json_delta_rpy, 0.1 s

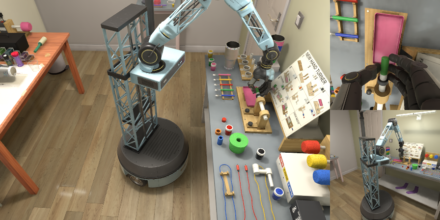R 678 221 127, -1 -1 -100, 89 46 -1, 15, tips 0 -21 175, 30 18 178, 0 17 178, -30 18 178. Base. Camera 743 -1064 1132, -35 62 -70, 88 47 -3

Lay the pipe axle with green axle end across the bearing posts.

{"arm": {"position": {"x": 2.3, "y": -5.3, "z": 0.3}, "grip": 0.00}}
